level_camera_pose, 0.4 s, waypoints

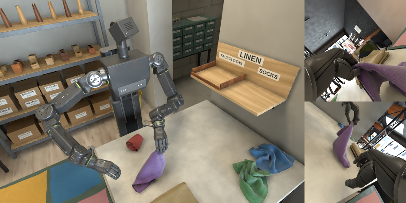R -256 816 533, 33 94 -7, 92 -34 -21, 49, tips 13 8 105, 17 70 105, 3 70 105, -10 71 102, -23 73 92. L -23 743 601, 4 82 -56, -6 57 82, 3, tips 13 -35 102, 18 -50 105, 4 -52 105, -11 -46 103, -23 -47 91. Base. Camera 907, -4 58 81, 100 8 0
R436704383533594493592466479049t500500500i500500500m500500500r500500500l500500500 L494686400504582444494557582003t500500500i500500500m500500500r500500500l500500500 B500500500

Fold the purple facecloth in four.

Rl500499500 L492673397505573431495569572000t501494498i499506498m500504499
